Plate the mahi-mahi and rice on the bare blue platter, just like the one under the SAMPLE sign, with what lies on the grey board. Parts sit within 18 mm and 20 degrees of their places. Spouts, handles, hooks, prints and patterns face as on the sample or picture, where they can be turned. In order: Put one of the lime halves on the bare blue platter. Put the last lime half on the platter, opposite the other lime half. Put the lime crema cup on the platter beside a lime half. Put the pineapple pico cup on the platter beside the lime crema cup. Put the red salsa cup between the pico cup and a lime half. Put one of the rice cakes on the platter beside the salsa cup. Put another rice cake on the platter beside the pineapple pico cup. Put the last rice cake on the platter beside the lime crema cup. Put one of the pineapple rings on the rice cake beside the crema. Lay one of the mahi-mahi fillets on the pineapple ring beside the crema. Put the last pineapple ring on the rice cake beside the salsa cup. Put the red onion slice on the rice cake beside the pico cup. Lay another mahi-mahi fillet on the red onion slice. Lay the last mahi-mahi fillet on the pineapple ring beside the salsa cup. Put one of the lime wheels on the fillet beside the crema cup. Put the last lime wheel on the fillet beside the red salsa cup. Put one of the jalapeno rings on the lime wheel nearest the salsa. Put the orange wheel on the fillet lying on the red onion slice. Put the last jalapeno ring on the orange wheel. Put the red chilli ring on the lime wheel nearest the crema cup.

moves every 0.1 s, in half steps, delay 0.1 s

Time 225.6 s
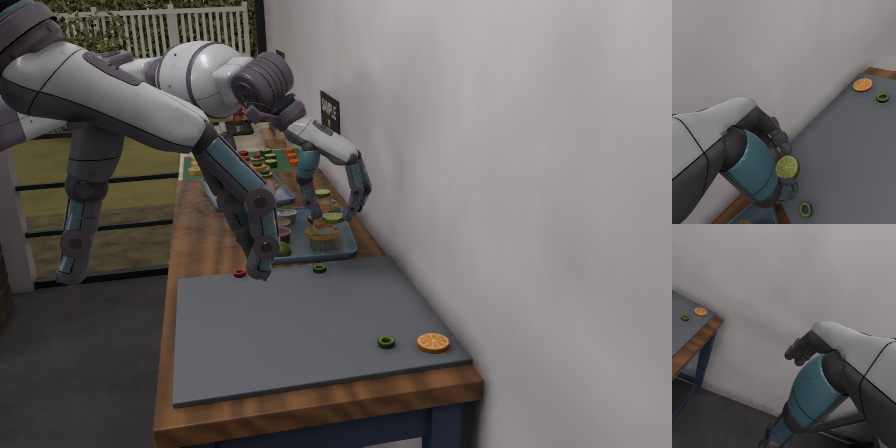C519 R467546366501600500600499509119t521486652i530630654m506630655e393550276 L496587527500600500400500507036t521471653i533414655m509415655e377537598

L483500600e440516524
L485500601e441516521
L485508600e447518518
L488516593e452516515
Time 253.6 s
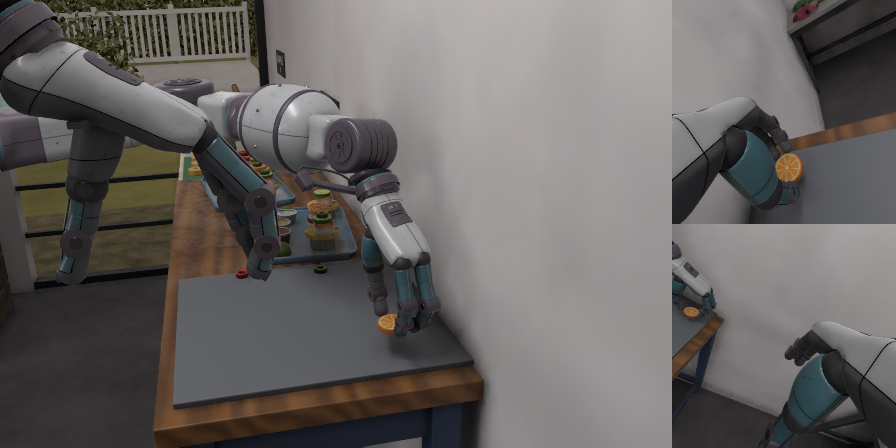C519 R467546366501600500600499509119t521486652i530630654m506630655e393550276 L519606457500600499447501585043t522476653i534412654m509412654e427548559

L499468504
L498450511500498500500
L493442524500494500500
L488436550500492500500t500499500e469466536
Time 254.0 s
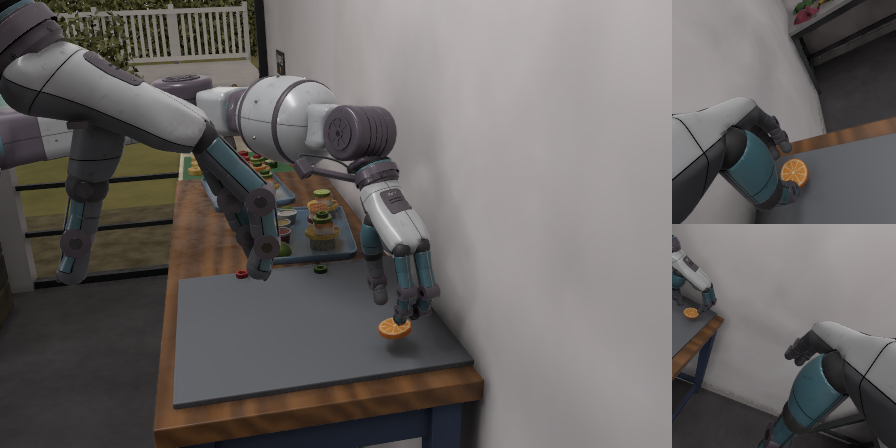C519 R467546366501600500600499509119t521486652i530630654m506630655e393550276 L519599458500600499447501585042t522475653i534413654m509412654e426546560

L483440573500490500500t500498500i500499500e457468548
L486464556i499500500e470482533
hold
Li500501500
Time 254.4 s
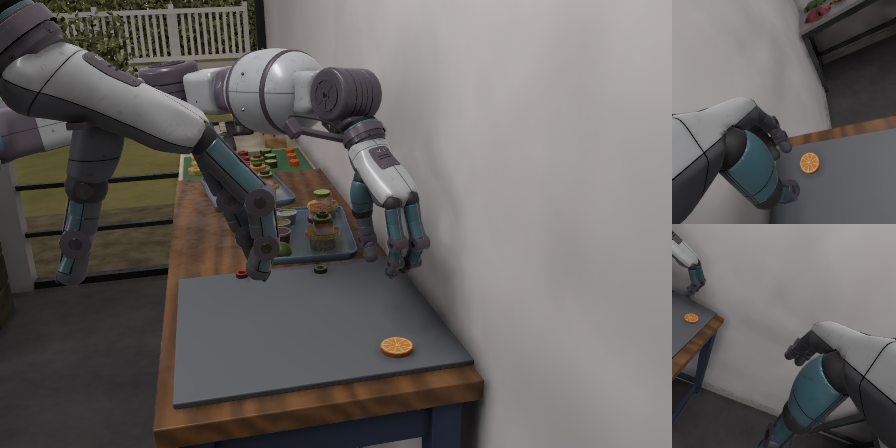C519 R467546366501600500600499509119t521486652i530630654m506630655e393550276 L516588470501600499442501581041t522474653i534412654m509412654e419540568

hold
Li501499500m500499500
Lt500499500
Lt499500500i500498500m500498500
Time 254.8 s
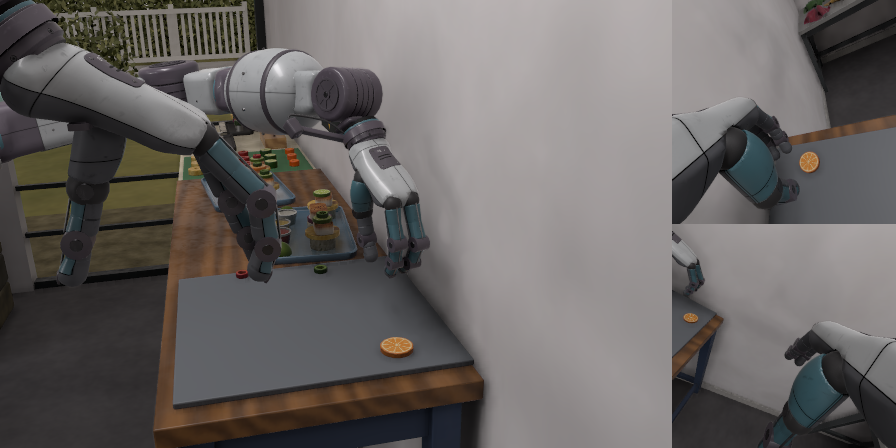C519 R467547365501600500600499509119t521486652i530630654m506630655e393550276 L516588470500600499442501582040t522473653i534413654m509412654e419540568

L501500494t499504500i500495500m500495500
L507502484t500508500i500492500m500492500
L510512469500496500500t500508500i500492500m500492500
L513522458500490500500
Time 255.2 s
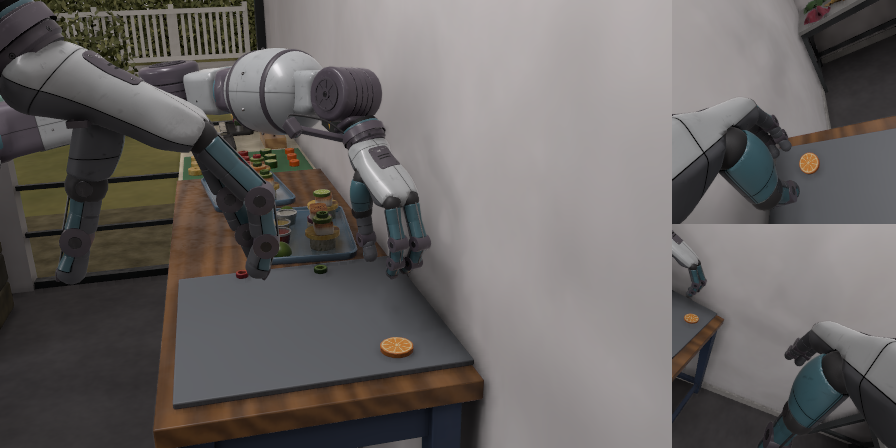C519 R467546366501600500600499509119t521486652i530630654m506630655e393550276 L516588469501600499442501582049t521477653i534407654m509407654e420540567

L515544456500486500500
L514568462500484500500e521510475
L509580476
L503572487500496498500
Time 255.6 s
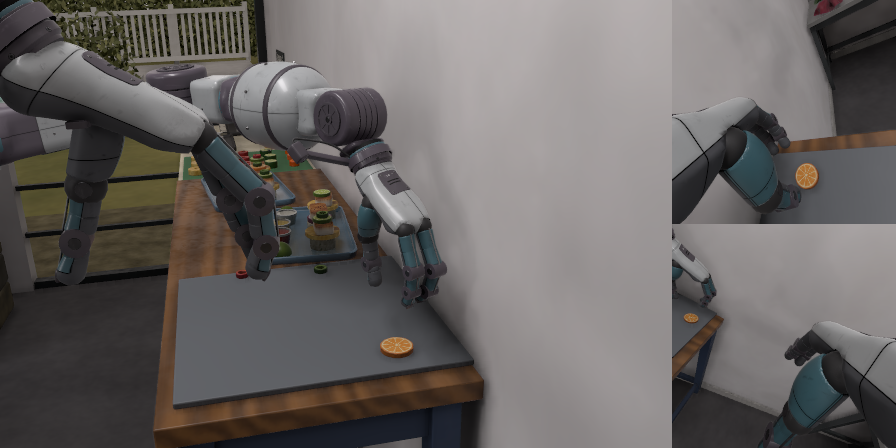C519 R467546366501600500600499509119t521486652i530630654m506630655e393550276 L519597460500600499435500576059t521481653i534402654m509402654e425542562

L501556496
L500536498
L500520500
L500508500
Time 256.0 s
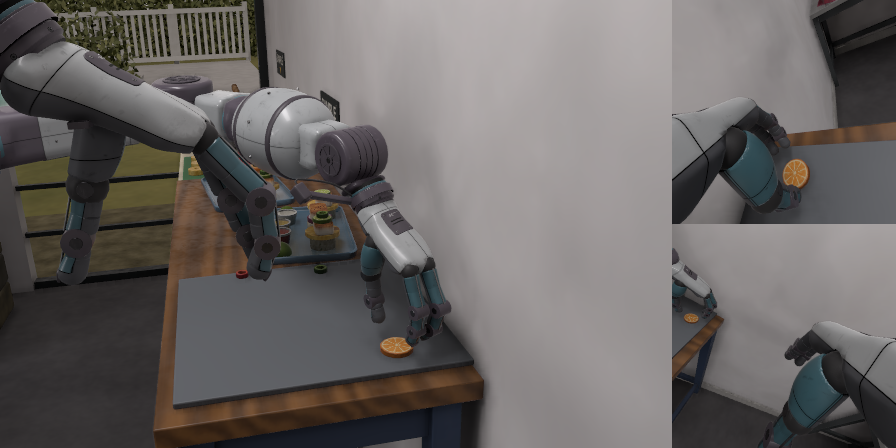C519 R467546366501600500600499509119t521486652i530630654m506630655e393550276 L520609458500600499434501575059t521481653i534402654m509402654e426547560

hold
L500500500
hold
L500504500
L500508500
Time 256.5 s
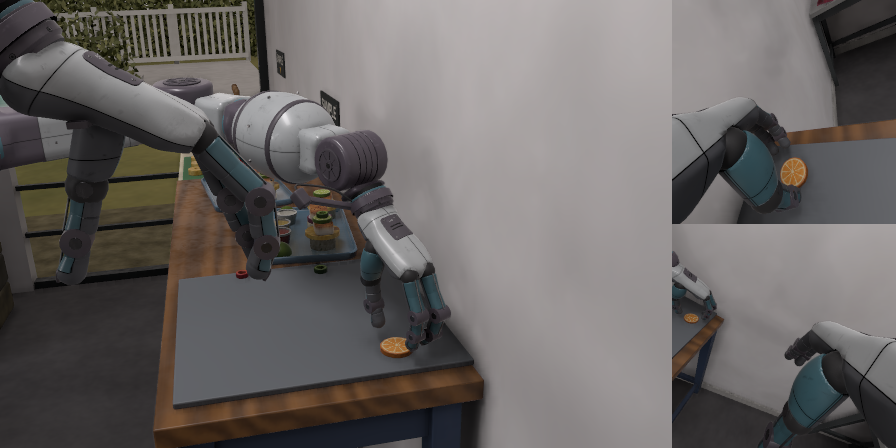C519 R467546366501600500600499509119t521486652i530630654m506630655e393550276 L520610458501600499434501575059t521481653i534402654m509402654e426548560

L500510500
L500510500e500498500
L498510500
L498508500
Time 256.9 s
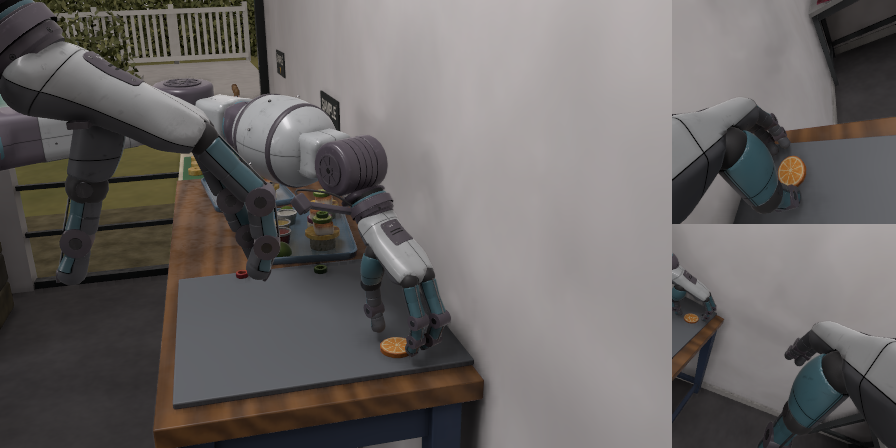C519 R467546366501600500600499509119t521486652i530630654m506630655e393550276 L520613458501600499434501575059t521481653i534402654m509402654e426548560

L500508500
L500510500
L500510500
L500510500
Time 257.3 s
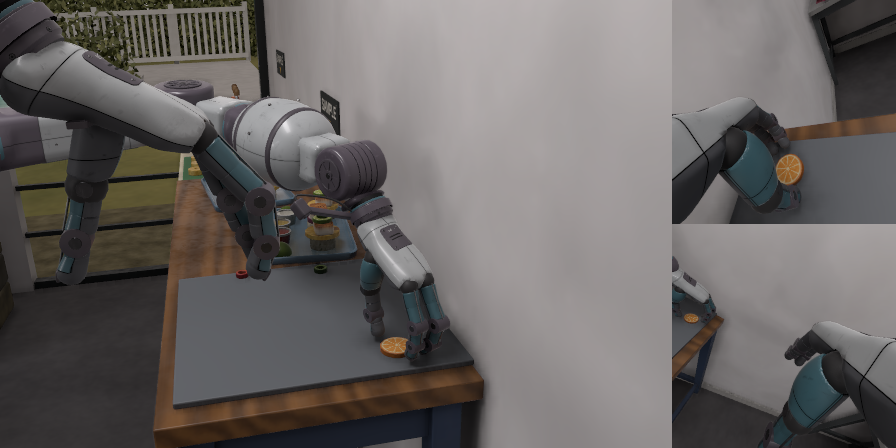C519 R467546366501600500600499509119t521486652i530630654m506630655e393550276 L520615458501600499434501575059t521481653i534402654m509402654e426549560

L500508500
L500506500
L500500500
hold
hold
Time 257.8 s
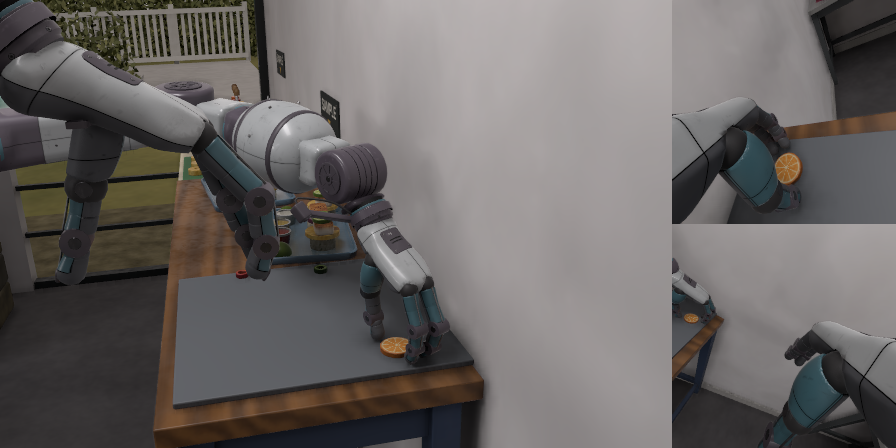C519 R467546366501600500600499509119t521486652i530630654m506630655e393550276 L520616458501600499434501575059t521481653i534402654m509402654e426550560

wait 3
Lt500497500i500501500m500501500
Lt500494500i500505500m500505500
Lt500494500i500508500m500508500
Li500505500m500504500
Lt500496500i500504500m500504500
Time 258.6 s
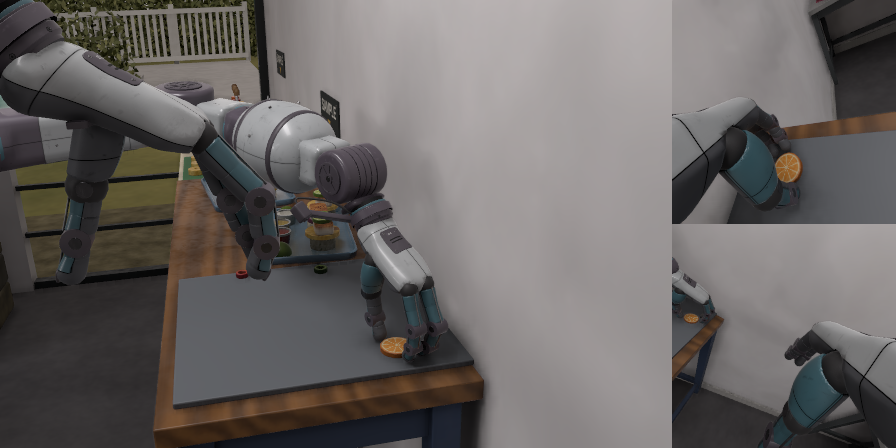C519 R467546366501600500600499509119t521486652i530630654m506630655e393550276 L520615458501600499434501575048t521476653i534409654m509408654e426550560

Li500503500m500504500
Lt500501500i500499500m500500501
Lt500499500i500501500m500499500
hold
Lt500498500m500501500
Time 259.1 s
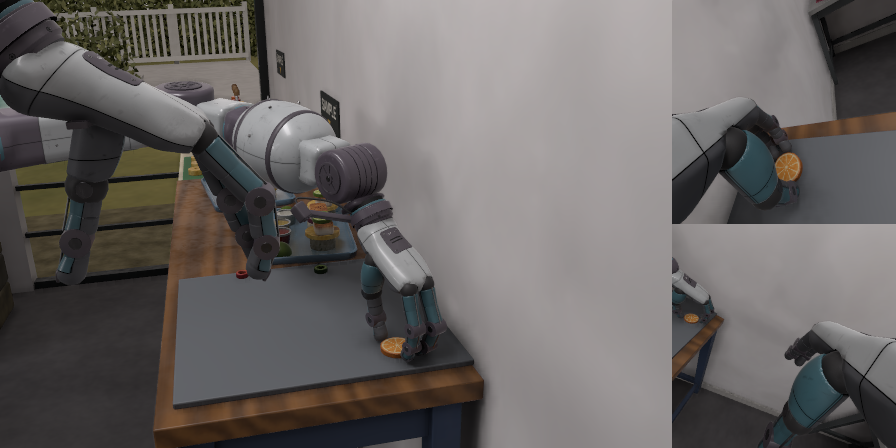C519 R467546366501600500600499509119t521486652i530630654m506630655e393550276 L520615458501600499434501575044t521475653i534411654m509410654e426550560

hold
Lt500498500
Lt500498500i500501500m500501500
L500502498500498500500i500502500
L493502497500494500500t500498500
L483502496500488500500t500497500m500501500
L470502492500478500500
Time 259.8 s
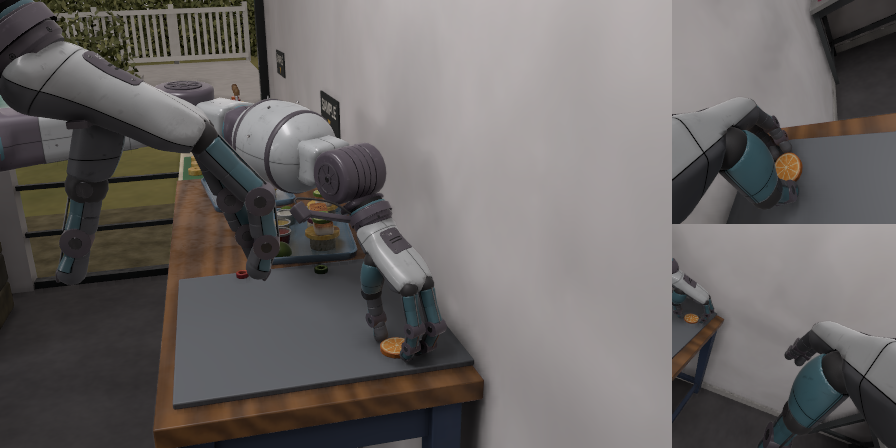C519 R467546366501600500600499509119t521486652i530630654m506630655e393550276 L519615458500600499432501574043t521474653i534411655m509411654e426549560

L457502491500472500500t501498500m500502500
L446502487502470500500
L440502487502470500500e487482515
L435502486500470500500e488484513
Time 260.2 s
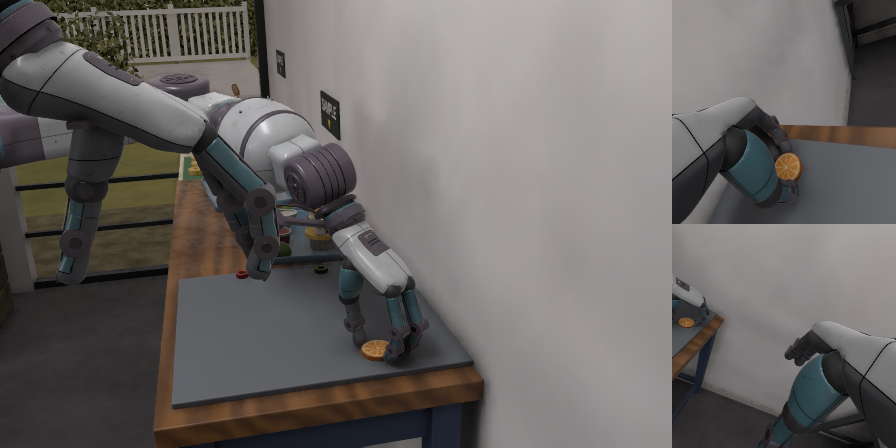C519 R467546366501600500600499509119t521486652i530630654m506630655e393550276 L511615456500600500420500560042t521473654i534411655m509411655e423546564

L435502484500468500500
L435502484500468500500
L435502484502470500500
L433502486502470500500e505498493
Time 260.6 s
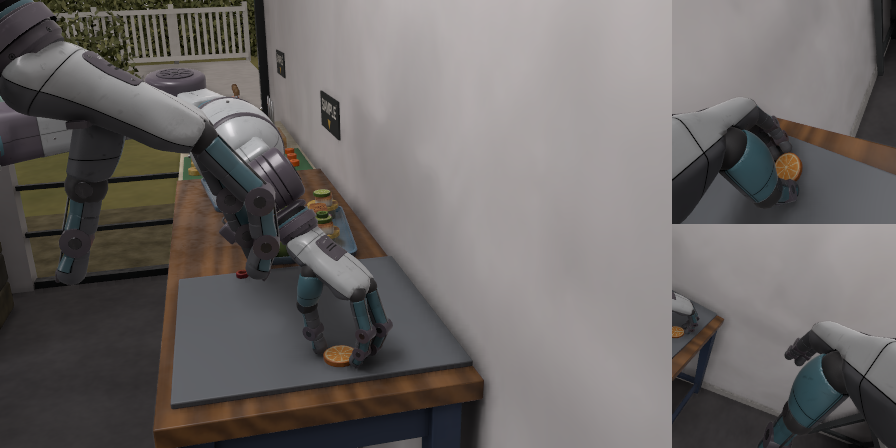C519 R467546366501600500600499509119t521486652i530630654m506630655e392550276 L497615453501600499408501540042t521473654i534411655m509411655e421544566

L433502484500470500500e507496492
L435502484500470500500
L435502484502470502500
L435502484502470502500
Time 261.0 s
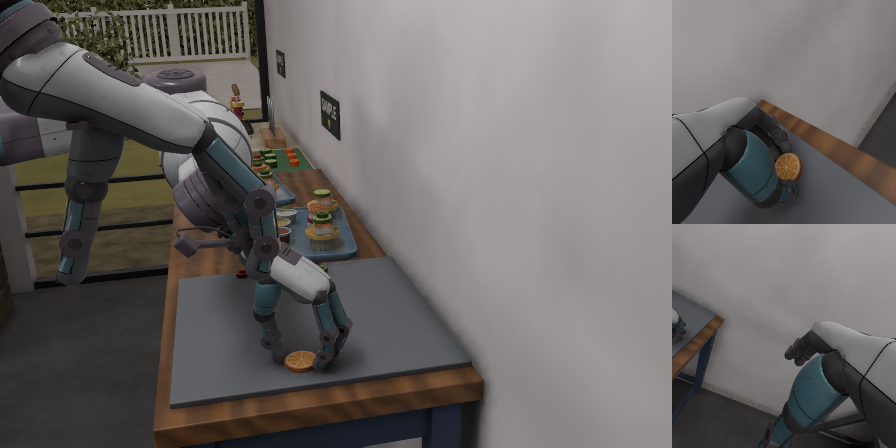C519 R467547366501600500600499509119t521486652i530630654m506630655e393550276 L483615449501600499402501519042t521473654i534411655m509411655e422545565

L435500484502470500500e524498468
L435500484502470502500e527494463
L435500484502470502500e529498457
L435500484502470502500e531502454
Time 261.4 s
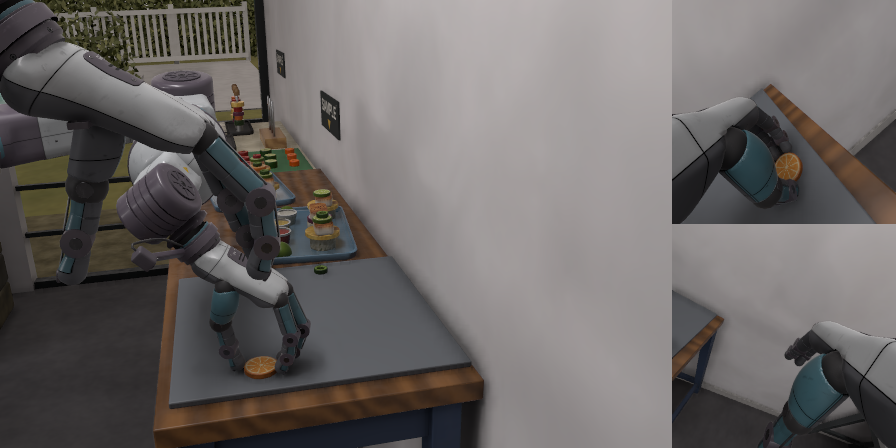C519 R467546366501600500600499509119t521486652i530630654m506630655e393550276 L469616446501600500400501497042t521473654i534411655m509411655e427545559

L435502484502470502500e532506452
L437500483502470502500e534506448
L439500485502470502500e533488444
L448502487502470502500e531466438
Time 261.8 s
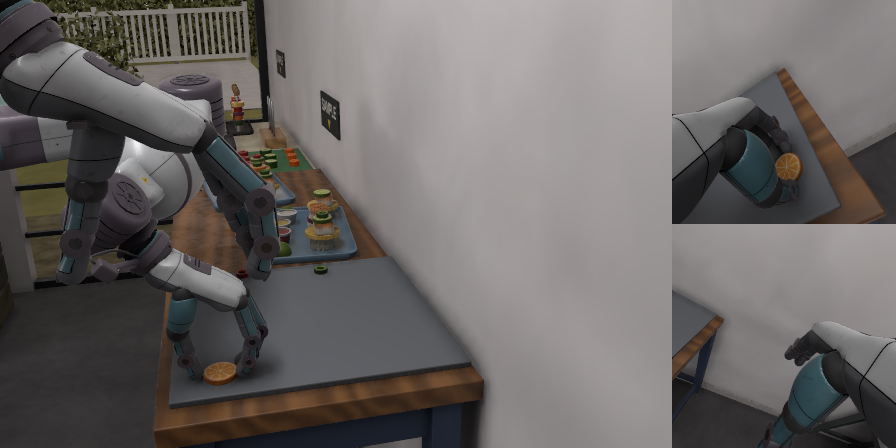C519 R467546366501600500600499509119t521486652i530630654m506630655e393550276 L456616443501600500403501474042t521473654i534412655m509411655e433546550

L457500489502470502500e528454441
L470500492502476502500e521464446
L480498494502482502500t501499500m500500499e515470464
Re502506500 Lt500499500i500501500m500500499e507474474
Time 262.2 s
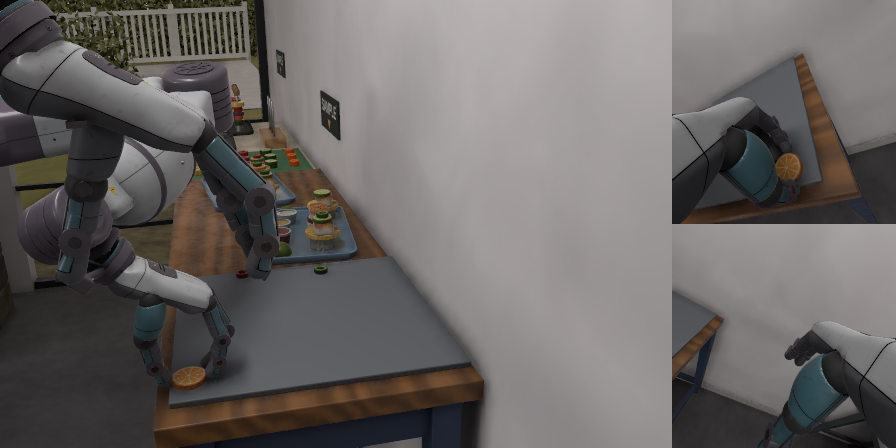C519 R467546366501600500600499509119t521486652i530630654m506630655e392549276 L447615441501600500411501455042t521473654i534412655m509412655e438539539

L498498498t500501500i500499500m500499500e502472483
L498502500500500502500e500482492
Re498496498 Lt500502500i500498500m500498501e500490498
Lt500502500i500498500m500498500
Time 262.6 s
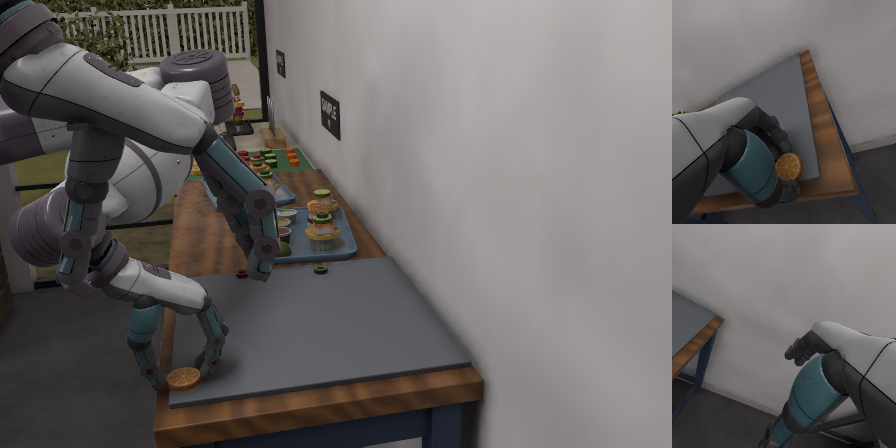C519 R467546366501600500600499509119t521486652i530630654m506630655e393551276 L445616440501600501413501451043t522474654i534411655m509411654e439534535

Lt500504500i500495500m500495500
Lt500507500i500493500m500493500
Lm500494500
hold
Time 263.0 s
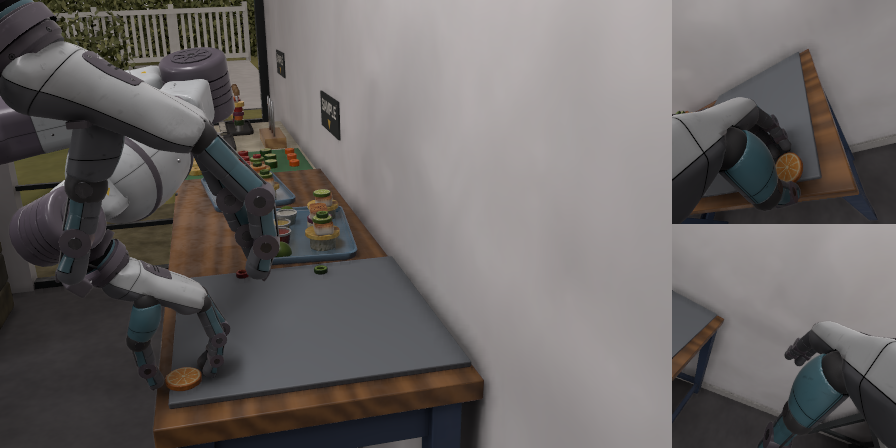C519 R467546366501600500600499509119t521486652i530630654m506630655e393550276 L445616440500600501413501451052t521478654i534406655m509406655e439534535

hold
hold
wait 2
L500496500502504498500e499484496
L500492498503512495500e497464495
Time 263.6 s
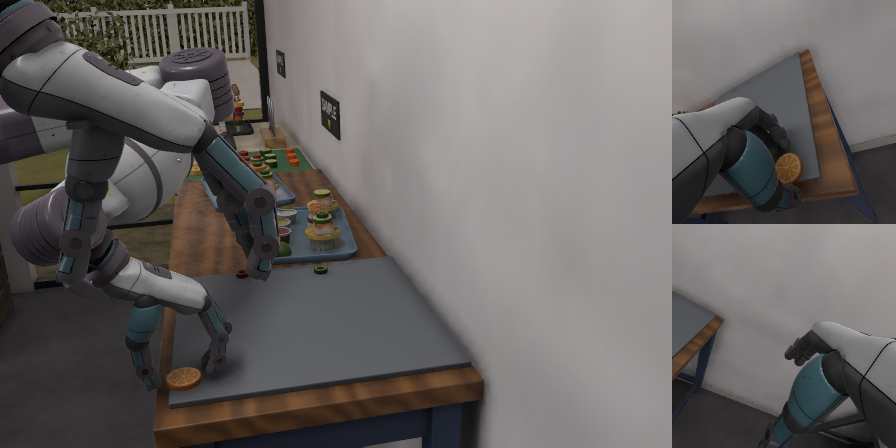C519 R467546366501600500600499509119t521486652i530630654m506630655e393550276 L445615440500600501412501452059t521482654i534403655m509402655e439534535

L498484498503520493500e489444498
L496480499503524493500e487452505
L498478500502526491500e485466514
L500480500502526491500e485474518
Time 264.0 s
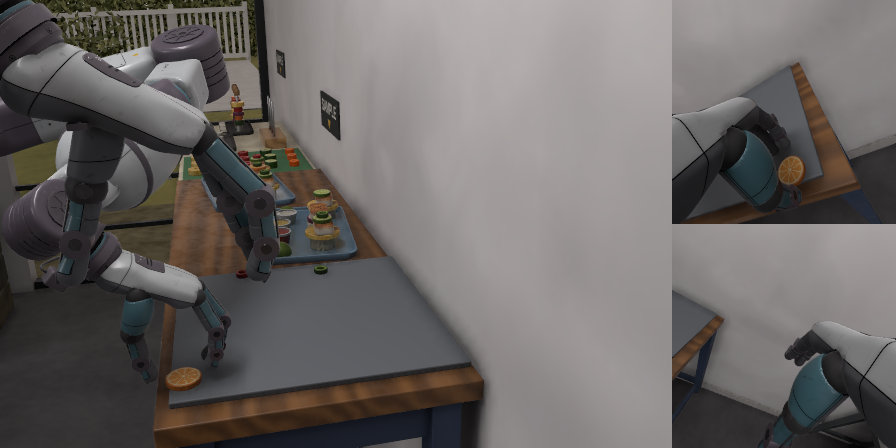C519 R467546366501600500600499509119t521486652i530630654m506630655e392550276 L445612440506600503406506465059t521482654i534403655m509402655e437525535

L498494502503522493500
L498502500501516494500
L500506500499508496500
hold
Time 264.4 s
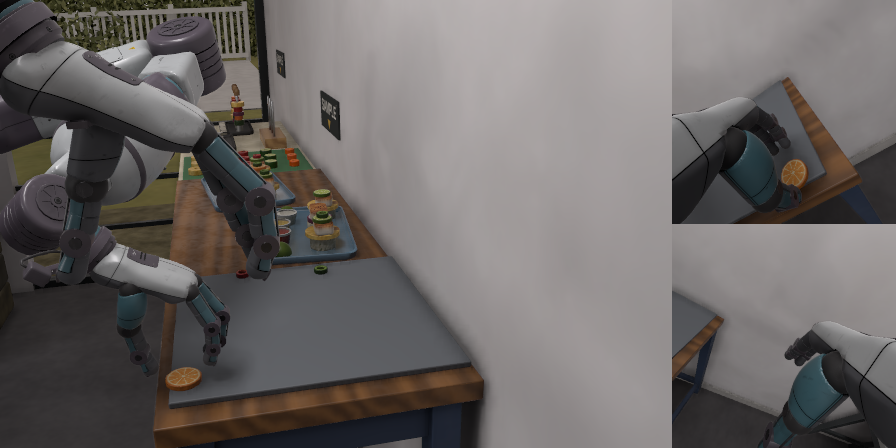C519 R467546366501600500600499509119t521486652i530630654m506630655e392550276 L445611440512599503403512479059t521482654i534403655m509402655e435521538

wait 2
L500502500
L502506500
L504510499
L506510499
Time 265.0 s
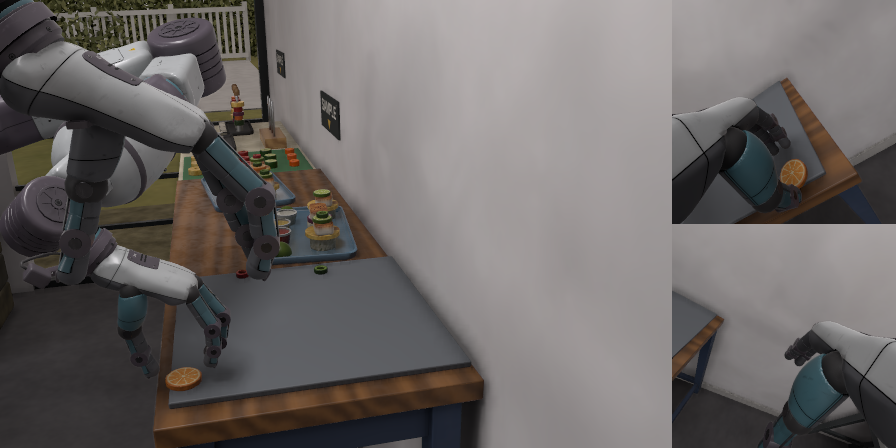C519 R467546366501600500600499509119t521486652i530630654m506630655e392550276 L445611440512599503403512479059t521482654i534403655m509402655e435522539

L504510499
L502510500
L500510500
L500508500
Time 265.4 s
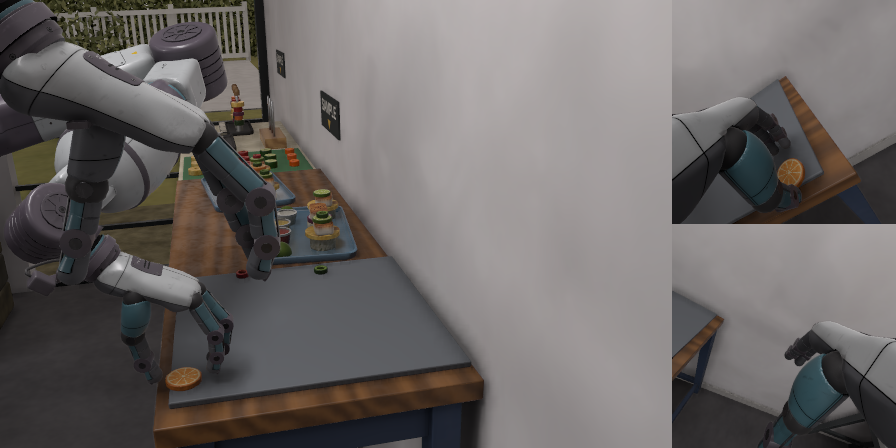C519 R467546366501600500600499509119t521486652i530630654m506630655e393550276 L446614440512599503403512479059t521482654i534403655m509402655e436524538

L500508500
L500510502
L500510502
L500510500e502498500
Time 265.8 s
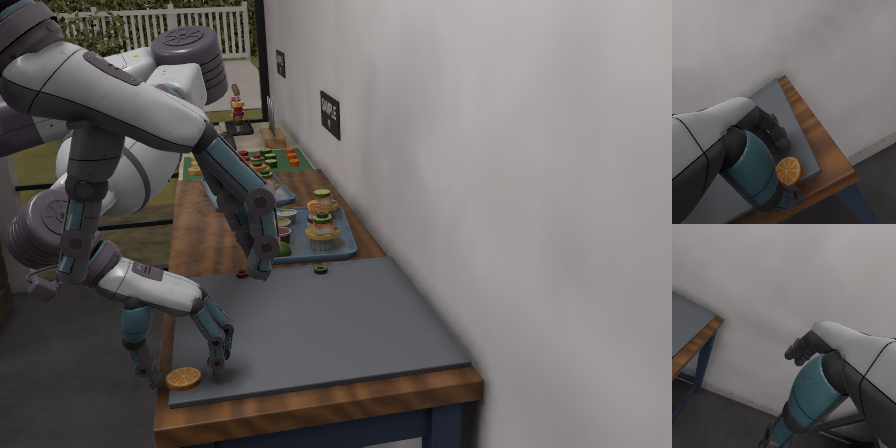C519 R467546366501600500600499509119t521486652i530630654m506630655e393550276 L446616440512599503403512479059t521482654i534403655m509402655e436526538

L500508500
L500506500
R500500500 L500500500
hold
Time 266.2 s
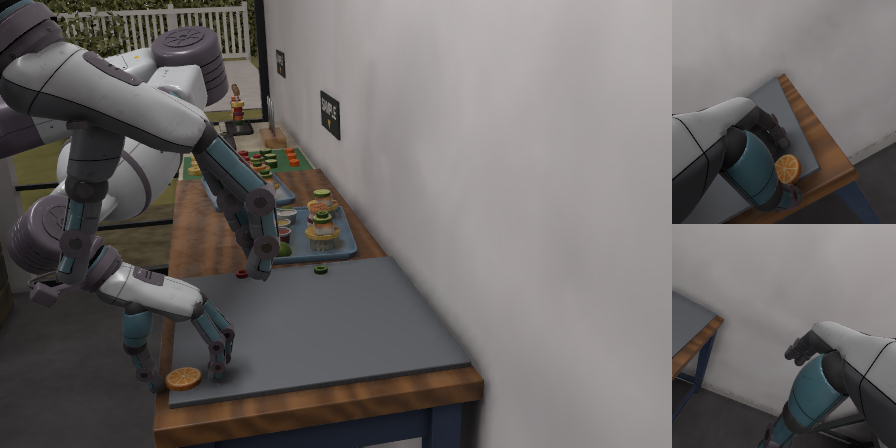C519 R467546366501600500600499509119t521486652i530630654m506630655e393550276 L446617440512599503403512479059t521482654i534403655m509402654e436526537

hold
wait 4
Lt500496500i500502500m500502500
Lt500492500i500505500m500505500
Lt500489500i500509500m500509500
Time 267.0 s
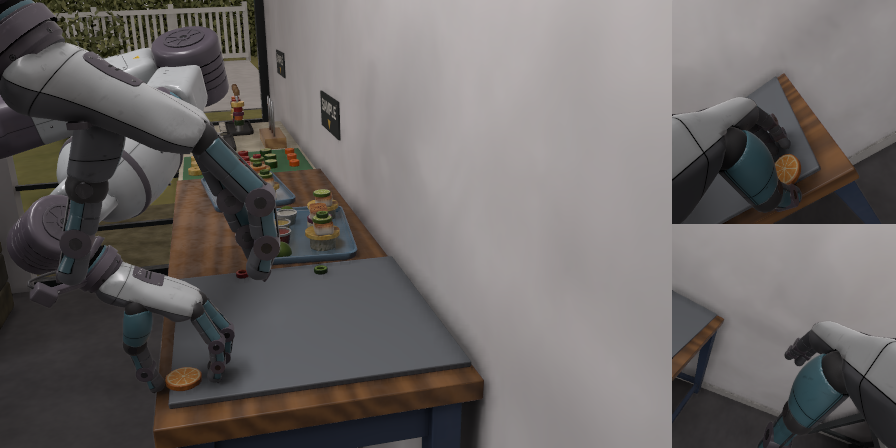C519 R467546366501600500600499509119t521486652i530630654m506630655e393550276 L446617440512599503403512479056t521480654i534404655m509403655e436526538

Lt500495500i500506500m500510500
L500500500t500496500i499505500m500505500
Lt500499500i499501500m500500499
Lt500498499
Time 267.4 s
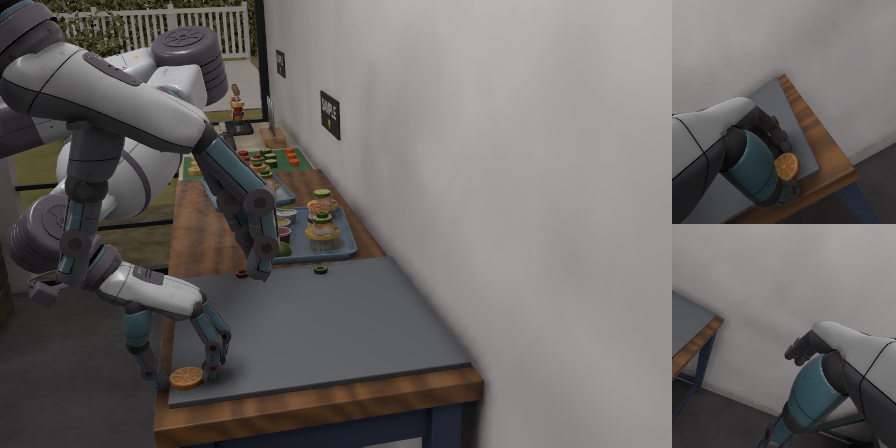C519 R467546366501600500600499509119t521486652i530630654m506630655e393550276 L446617440512599503403512479043t521474654i534411655m509410655e436526538

L500496500
L500488500m500501500
L500474500
L500464500
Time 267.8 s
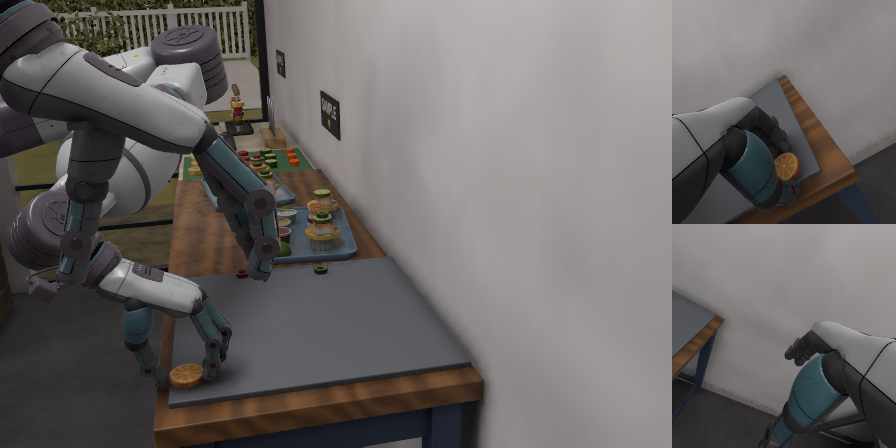C519 R467547366501600500600499509119t521486652i530630654m506630655e393550276 L446615440512599502403512479044t521474653i533410655m509409654e436525538

L500462500e489470506
L500464500
L500478500
hold
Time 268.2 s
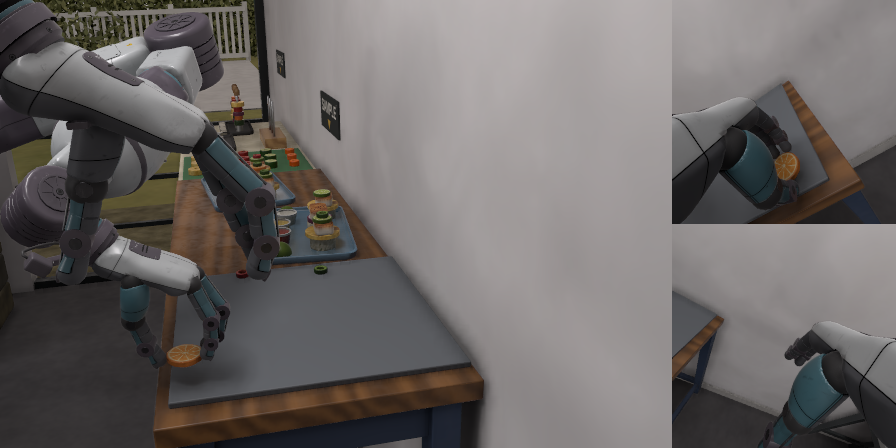C519 R467546366501600500600499509119t521486652i530630654m506630655e393550276 L446607440512599502403512479044t521474653i533410655m509409654e434520539

L502500500
hold
hold
hold
L500486500
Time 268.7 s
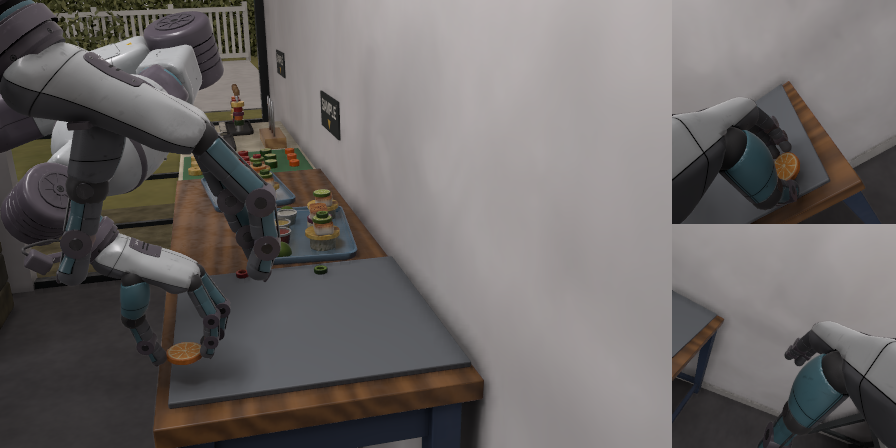C519 R467547366501600500600499509119t521486652i530630654m506630655e393550276 L446607440512599502403512479044t521474653i533410655m509409654e434519540

L500470502
L502452508500502502500
L504442518e467458538
L511434541500502502500
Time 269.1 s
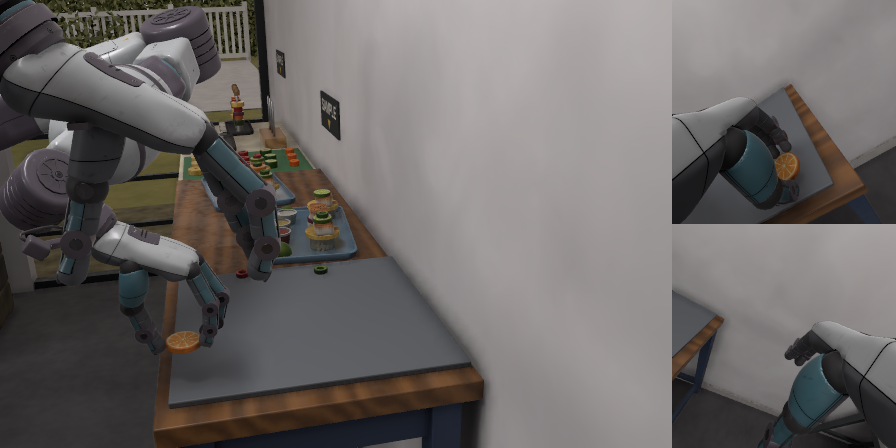C519 R467547366501600500600499509119t521486652i530630654m506630655e393550276 L446601441511599503403512480044t521474653i533410655m509409654e431516542

L516432564500502502500
L524448591498502502500e413492617
L528470610498502502500e401512626
L531488620499502504500e394530624
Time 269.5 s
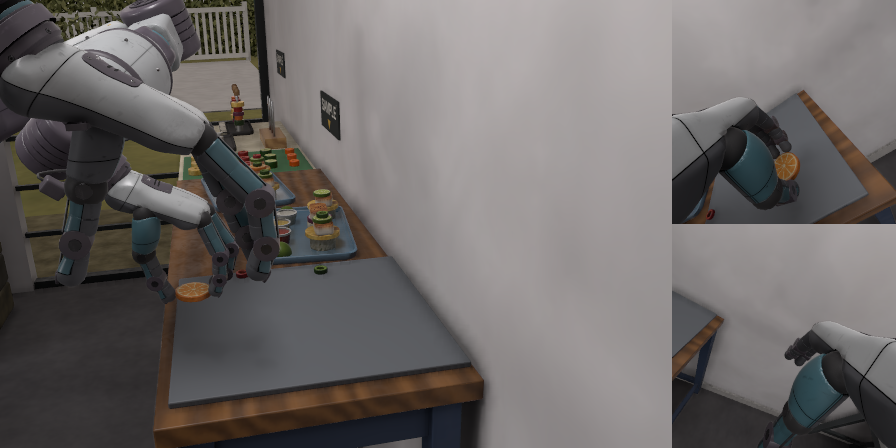C519 R467547366501600500600499509119t521486652i530630654m506630655e393550276 L450588453510599502402510482044t521474653i533410655m509409654e418510559

L531498622e392540614
L532500620500502502500e391546602
L532500618500502502500e389544592
L531500620498502502500e390546575
